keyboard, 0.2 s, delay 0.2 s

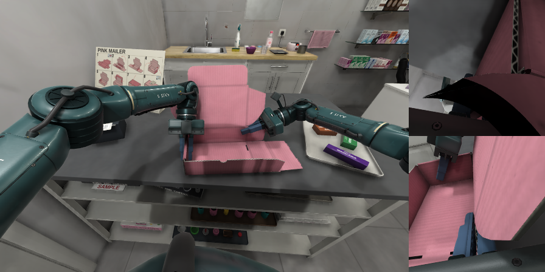R 148 333 450, -93 37 -6, -8 -2 100, 4. L -59 360 341, -2 82 -57, 99 7 8, 13. Camera 394, 0 63 78, 100 0 0

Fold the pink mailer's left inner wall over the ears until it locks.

R> x4 L> f1 s1 j1 z10
